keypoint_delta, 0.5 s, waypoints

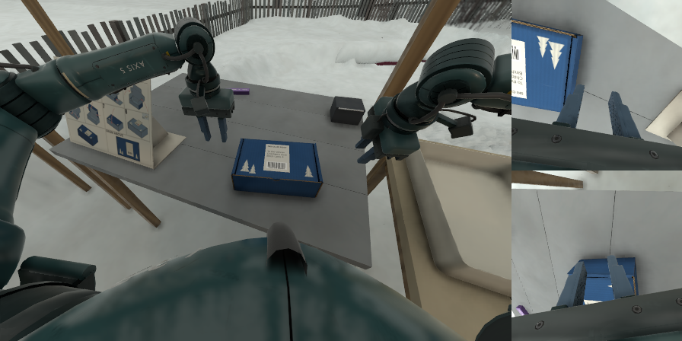R 259 281 304, 4 94 33, -9 34 -94, 30. L -108 287 373, 1 100 1, -99 0 12, 35. Base. Head 7 49. Camera 449, 0 75 66, 100 0 0

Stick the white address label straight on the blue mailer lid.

done
